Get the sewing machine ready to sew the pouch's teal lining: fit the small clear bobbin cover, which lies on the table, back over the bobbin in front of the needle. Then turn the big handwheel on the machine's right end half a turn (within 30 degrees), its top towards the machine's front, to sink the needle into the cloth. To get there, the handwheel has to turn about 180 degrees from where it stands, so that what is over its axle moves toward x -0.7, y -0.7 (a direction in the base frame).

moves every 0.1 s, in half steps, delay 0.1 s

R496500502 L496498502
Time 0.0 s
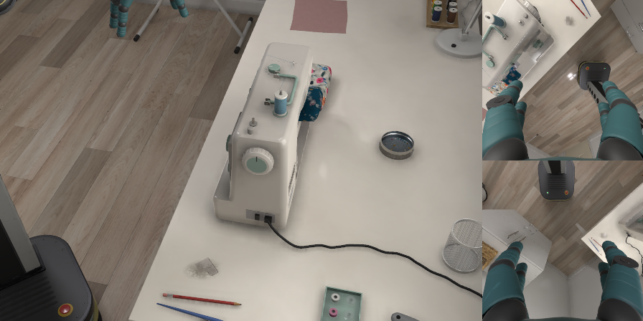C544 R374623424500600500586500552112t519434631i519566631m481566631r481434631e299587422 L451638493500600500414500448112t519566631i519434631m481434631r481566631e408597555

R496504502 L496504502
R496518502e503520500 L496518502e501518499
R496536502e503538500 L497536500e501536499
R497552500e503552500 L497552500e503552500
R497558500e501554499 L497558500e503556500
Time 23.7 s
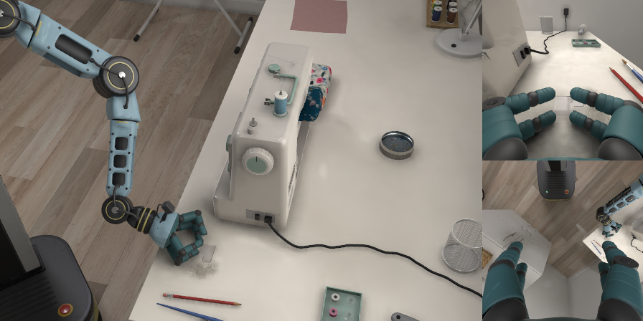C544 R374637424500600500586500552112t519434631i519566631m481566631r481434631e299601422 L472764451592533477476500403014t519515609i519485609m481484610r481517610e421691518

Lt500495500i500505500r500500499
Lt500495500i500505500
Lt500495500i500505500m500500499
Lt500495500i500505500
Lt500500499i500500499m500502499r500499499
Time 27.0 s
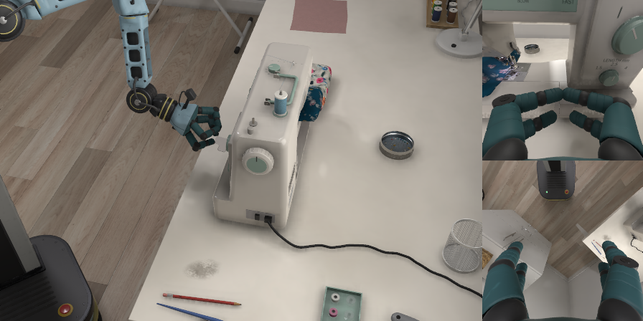C544 R374637424500600500586500552112t519434631i519566631m481566631r481434631e299601422 L481737517589539476475499403000t519506608i519493608m481485610r481517610e423643554

L558500612502498504500i500501500
L560502600t500498498i500503498m500506496r500494496
L562504586i500504498r500493496
L558506567501498501500
L550506549501498501500t500501500i500501500m500503498r500497498
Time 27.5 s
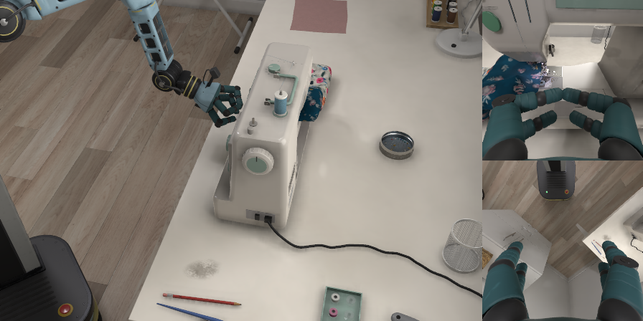C544 R374637424500600500586500552112t519434631i519566631m481566631r481434631e299601422 L494738540588541477475499403000t519506608i519493608m481485610r481517609e423642554

L540504531i500499500
L525502517i500499500
L513498506t500499500i500500499
Lt500498499i500503499m500506497r500494497
L500498500500500500500i500504498m500506496r500493496
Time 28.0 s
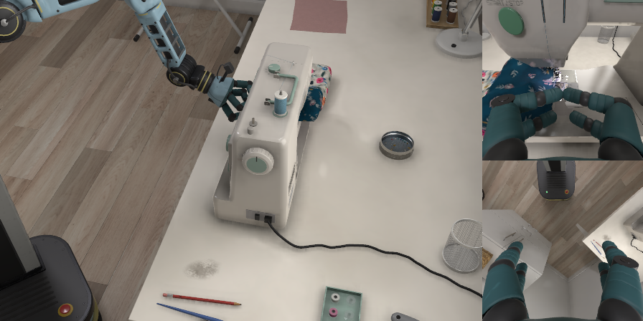C544 R374637424500600500586500552112t519434631i519566631m481566631r481434631e299601422 L503739547588542478475500403000t519507608i519493608m481485610r481517609e424645553

hold
Lt500499500i500499500m500503498r500497498
Lt500499500i500499500
Lt500499500
Lt500500499i500501500
hold
Lt500499499i500503498m500506497r500494497
L503498497t500498499i500504498m500507496r500493496
L513500495496500502500t500499499i500501499m500504497r500496497
L527502492492498500500t500500501i500500501m500503498r500497498
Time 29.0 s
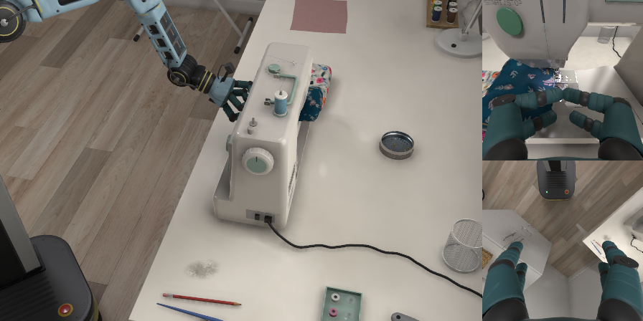C544 R374637424500600500586500552112t519434631i519566631m481566631r481434631e299601422 L503739547588542478475500403000t519507608i519494607m481485610r481517609e424646553

L540504488489498501500t500500501i500499500
L545504487487498499500t500499500i500501500
L539506490489498501500t500500499i500501499
L528506493492498500500t500498498i500503498m500506496r500494497
L517508499494500500500t500499499i500502499m500504497r500496498
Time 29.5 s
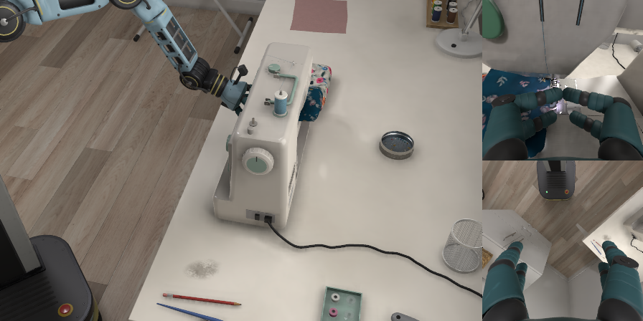C544 R374637424500600500586500552112t519434631i519566631m481566631r481434631e299601422 L512741545588541475476492403000t519507608i519493608m481485610r481517609e425651552

L507506501t500498499i500503498m500506496r500493497
Lt500498499i500503498m500507496r500493496
hold
Li500503498
hold
hold
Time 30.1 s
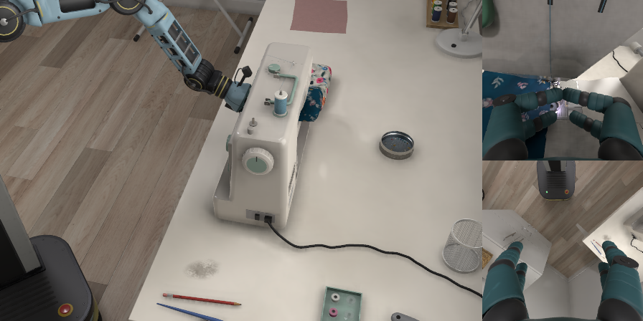C544 R374637424500600500586500552112t519434631i519566631m481566631r481434631e299601422 L514742545588540474476490403000t519506608i519494608m481485609r481517610e425655551

hold
L499500501
L499504501
L497508503
L499508504
L499506507
L500504508
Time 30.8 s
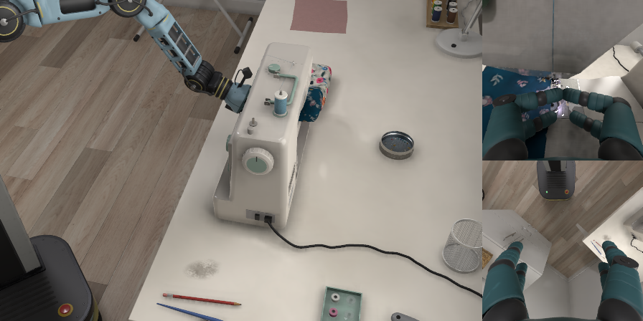C544 R374637424500600500586500552112t519434631i519566631m481566631r481434631e299601422 L514743545588540474476490403000t519506608i519494608m481485609r481517610e425656551

L499502510
L501502511503500500500
L502502513
L504502514504498498500
L504500514
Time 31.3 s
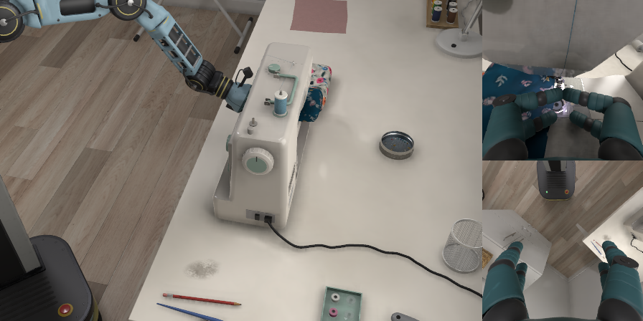C544 R374637423500600500586500552112t519434631i519566631m481566631r481434631e299601422 L515744547588540474476491403000t519506608i519494608m481485609r481517610e425658551

L504500514503500500500
L503500511
L503502508
L503502506
L503500506
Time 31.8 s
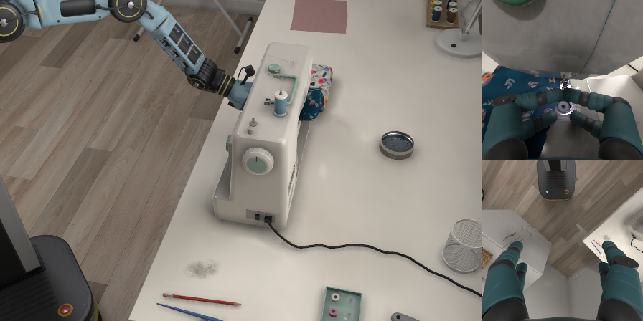C544 R374637424500600500586500552112t519434631i519566631m481566631r481434631e299601422 L516744549588541475476493403000t519506608i519494608m481485609r481517610e425659550

hold
hold
hold
hold
hold
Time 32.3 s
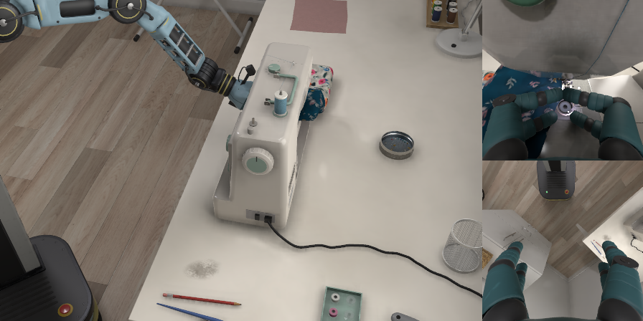C544 R374637423500600500586500552112t519434631i519566631m481566631r481434631e299601422 L516744550588541475476492403000t519506608i519494608m481486609r481518609e425659550

hold
hold
L499498501500500500500
hold
hold
hold
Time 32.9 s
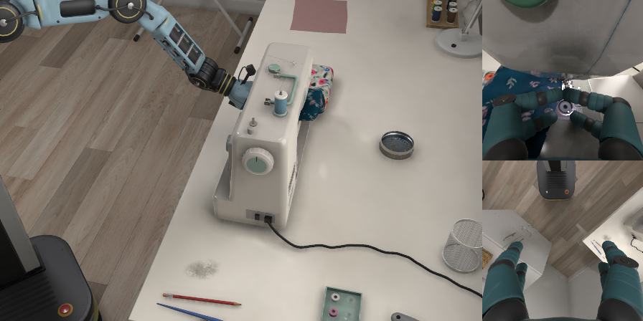C544 R374637423500600500586500552112t519434631i519566631m481566631r481434631e299601422 L516744550588541475476492403000t519506608i519494608m481486609r481518609e425659550

L497498500
hold
hold
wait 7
Lt500503500i500498500m500503498r500495498
Lt500509501i500492501m500499499r500498499
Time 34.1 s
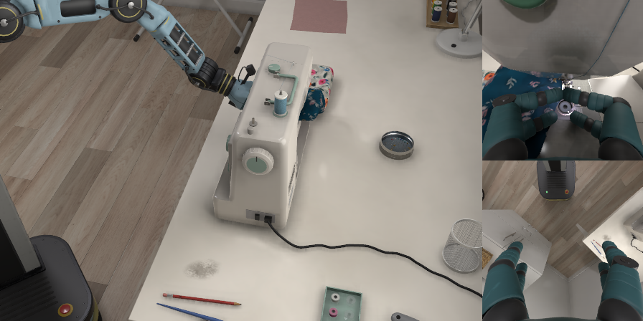C544 R374637423500600500586500552112t519434631i519566631m481566631r481434631e299601422 L516744550588541475476493403000t519506608i519494608m481485609r481518609e425659550

Lt500511501i500489502m500497500r500500499
Li500491501m500497500
Lm500497500
hold
Lm500497500
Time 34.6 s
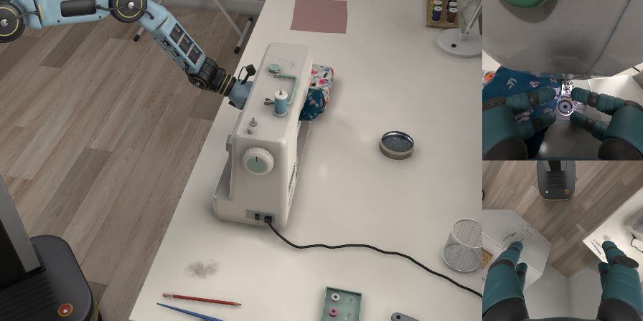C544 R374637423500600500586500552112t519434631i519566631m481566631r481434631e299601422 L516744550588541475476493403017t519517609i519484609m481484609r481518609e425659550

Lr500500501
L499496501m500498501
L500494497501496496500
L499490489504492493500
L499490480507488490500m500499501
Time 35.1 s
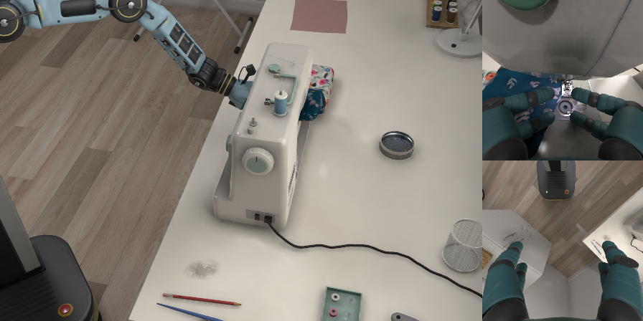C544 R374637424500600500586500552112t519434631i519566631m481566631r481434631e299601422 L517744550588541476477493403019t519518609i519483609m481482609r481518609e425659550

L499492477509486490500m500501500
L498494479508486491500
hold
L497496494503496497500
hold
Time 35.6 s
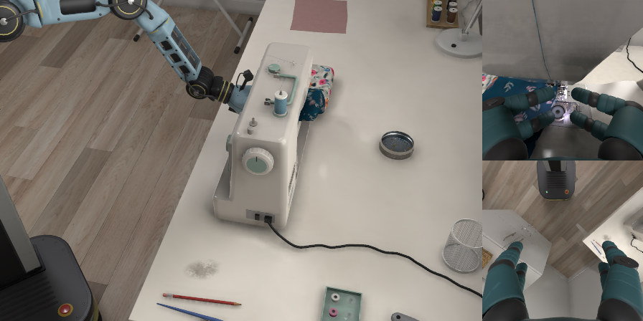C544 R374637423500600500586500552112t519434631i519566631m481566631r481434631e299601422 L517743546592536486485499401019t519518609i519483609m481482609r481518609e425657550

hold
hold
hold
L497498500
hold
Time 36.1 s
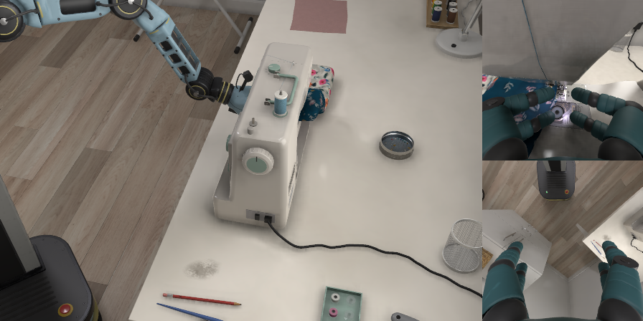C544 R374637424500600500586500552112t519434631i519566631m481566631r481434631e299601422 L517742546592536487486500401019t519518609i519483609m481482609r481518609e425657550

hold
hold
L499498499t500495500i500505500m500505500r500495500
L500498497500496500500
L501498493500494500500t500495500i500505500m500505500r500495500
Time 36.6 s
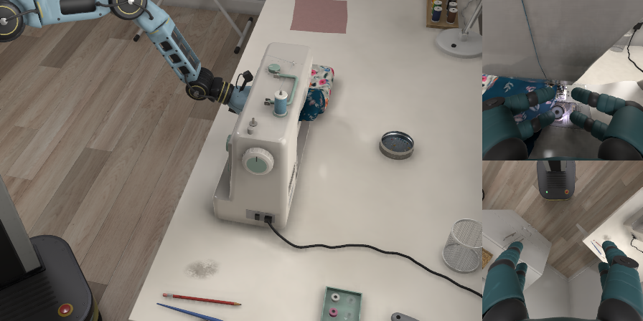C544 R374637424500600500586500552112t519434631i519566631m481566631r481434631e299601422 L517743546592536487486500401017t519517609i519483609m481483609r481517609e425658550

L502500489499490499500
L502500489499490499500t500496497i500507496m500507496r500493495
L501504490499492499500t500499499i500501499m500501499r500498499
L500506494t500495497i500507495m500507495r500492495
L499508499501498499500t500500501i500500501m500500501r500500501
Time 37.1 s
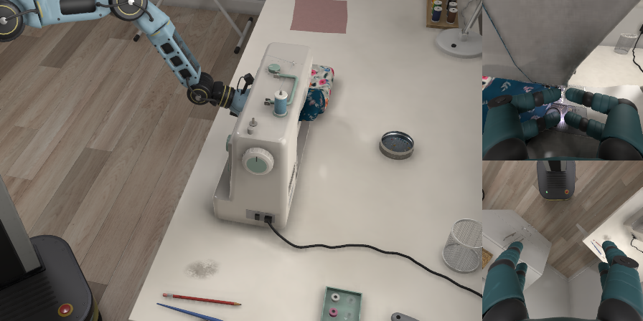C544 R374637424500600500586500552112t519434631i519566631m481566631r481434631e299601422 L518743544593535491491499400004t519511608i519490607m481490608r481510608e426658549

L499506501t500497499i500505498m500505498r500495498
L499508501t500501502i500497503m500498503r500503503
L497512500t500501502m500497504
L497514500m500495505
L500500500r500504503
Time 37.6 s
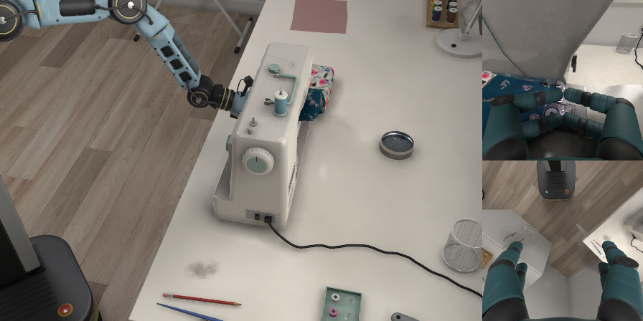C544 R373637423500600500586500552112t519434631i519566631m481566631r481434631e299601422 L518744544594534493493500400001t519509608i519492608m481493606r481507606e426660549

Lm500494505r500504504
Lm500494505r500504504
Lm500494505r500505504
Lm500493506
hold
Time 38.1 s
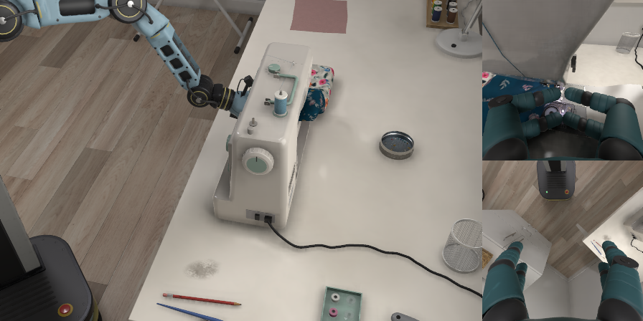C544 R374637424500600500586500552112t519434631i519566631m481566631r481434631e299601422 L518744544593535493493500400003t519510609i519490609m481492607r481508607e426660549

Lm500493505r500505504
Lm500493505r500505504
L499500501t500508500i500492500m500484504r500513503
L497498500m500482504r500515503
L497496503500502500500m500482503r500515503
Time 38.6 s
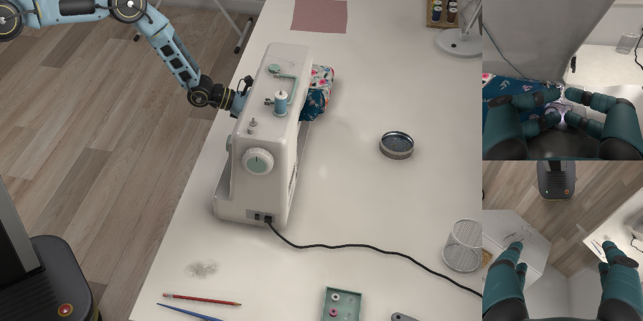C544 R374637423500600500586500552112t519434631i519566631m481566631r481434631e299601422 L518743544593535493493500400006t519511609i519489609m481490609r481511609e426660549

L496494507499506499500i500497500m500488501r500512502
L494494513500512497500m500495500r500506502
L488494519498518496500m500502499r500496499
L487494520500522494500m500507498r500493498
L487496520498520496500m500509498
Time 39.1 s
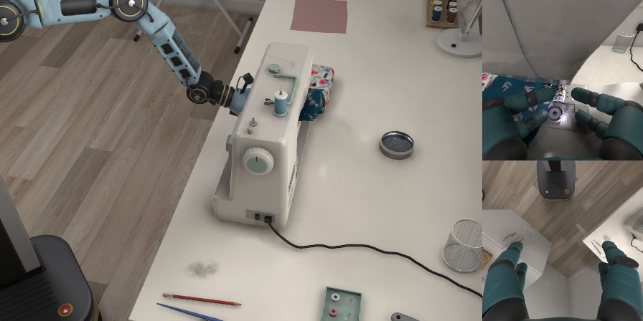C544 R374637423500600500586500552112t519434631i519566631m481566631r481434631e299601422 L518743546593534488487500401019t519518609i519482609m481473612r481524611e425659550

L489498515500516497500m500507498
L492498509
Lr500499500
hold
L497498500
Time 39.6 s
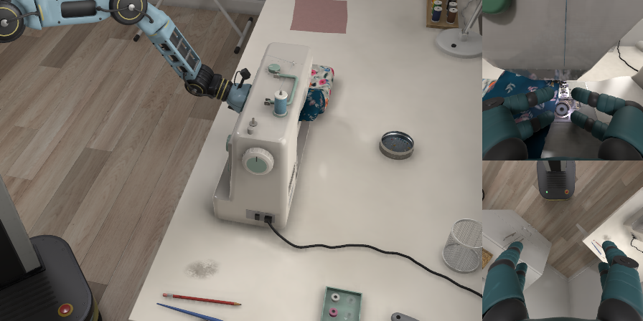C544 R374637424500600500586500552112t519434631i519566631m481566631r481434631e299601422 L516743548592532478477500403019t519518609i519482609m481482609r481518609e425660550

hold
hold
hold
Lt500495500i500505500m500505500r500495500
L501498499500502497500
L506498497498502496500t500495500m500505500r500495500
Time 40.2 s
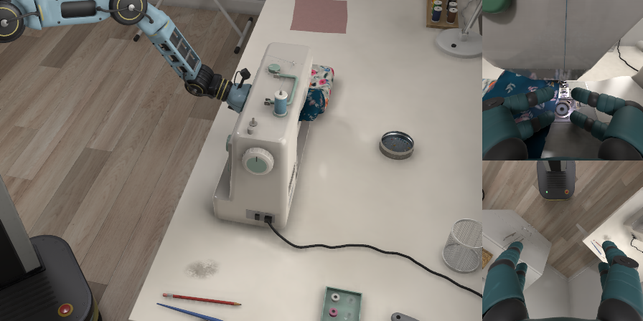C544 R374637424500600500586500552112t519434631i519566631m481566631r481434631e299601422 L516743548592532478477500403018t519517609i519483609m481483609r481517609e425660550

L508498497498500493500t500495500i500505500m500505500r500495500
L508496497498500493500t500495500i500505500m500505500r500495500
L508496497498500493500t500495500i500505500m500505500r500495500
L508498497t500495500i500505500m500505500r500495500
L507500498t500496500i500505501m500505500r500495500
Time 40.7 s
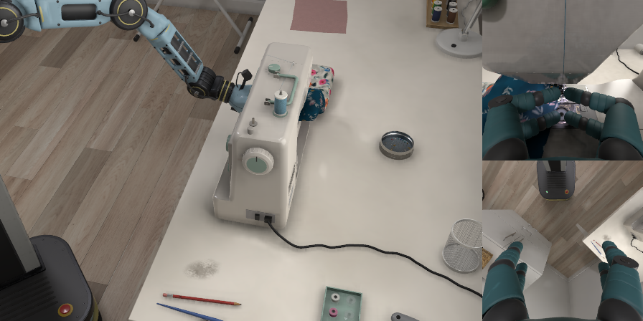C544 R374637424500600500586500552112t519434631i519566631m481566631r481434631e299601422 L518743547593529477476500403002t519508609i519491609m481490609r481509609e425663549

L504502498t500499499i500502499m500502499r500498499
L501506499t500494496i500508494m500508494r500492494
L499508499t500489490i500515486m500515486r500485486
L497498500t500486487i500520480m500520480r500480480
Li500519481
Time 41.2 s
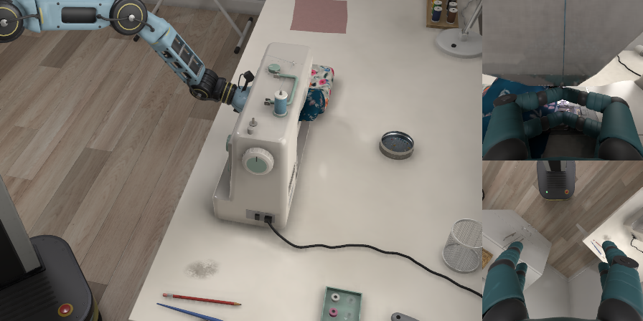C544 R374637423500600500586500552112t519434631i519566631m481566631r481434631e299601422 L520743547593528477476500403000t519505608i519494608m481495608r481505608e425666548

hold
Lt500488489m500518482
hold
hold
hold
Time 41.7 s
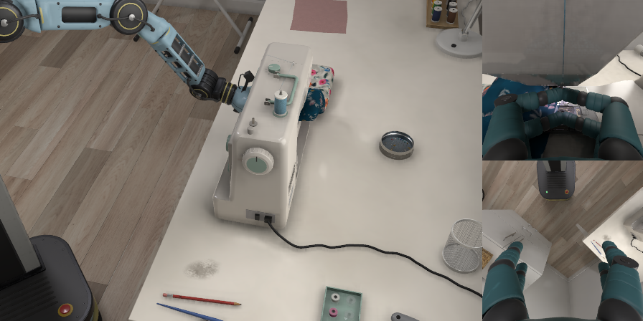C544 R374637424500600500586500552112t519434631i519566631m481566631r481434631e299601422 L520743547593528477476500403000t519504608i519495608m481495608r481505608e425666548

L496498502
hold
L493500502
hold
L493500502
